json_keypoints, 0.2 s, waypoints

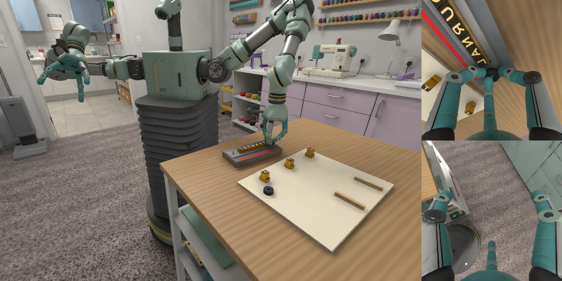R 419 -220 1026, 61 31 -73, 10 -95 -31, 142, tips 0 -82 147, 71 41 147, -71 41 147. L 200 480 825, 0 0 -100, -67 -74 0, 17, tips 0 22 146, 17 -11 145, 0 -7 137. Base. Camera 946 503 1166, -85 -31 -43, -34 94 -1
{"right": {"points": [345.6, -256.8, 1113.5, 410.3, -143.6, 1050.6, 426.7, -296.8, 1000.4], "thumb": [0.0, -81.8, 146.7], "index": [70.7, 40.8, 146.7], "middle": [-70.7, 40.8, 146.7]}, "left": {"points": [199.6, 480.1, 944.8, 187.5, 466.6, 824.7, 212.3, 494.1, 824.9], "thumb": [0.0, 22.4, 146.1], "index": [17.1, -10.5, 144.9], "middle": [0.4, -7.0, 136.6]}, "base": [0.0, 0.0, 0.000]}

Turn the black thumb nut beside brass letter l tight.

{"right": {"points": [345.4, -256.9, 1113.5, 410.2, -143.6, 1050.8, 426.7, -296.8, 1000.5]}, "left": {"points": [200.4, 480.2, 964.8, 187.0, 466.0, 844.8, 212.8, 494.7, 844.8], "thumb": [0.0, 23.4, 146.1], "index": [19.8, -7.7, 145.0], "middle": [-3.6, -6.0, 138.6]}, "base": [-0.4, 0.4, 0.000]}
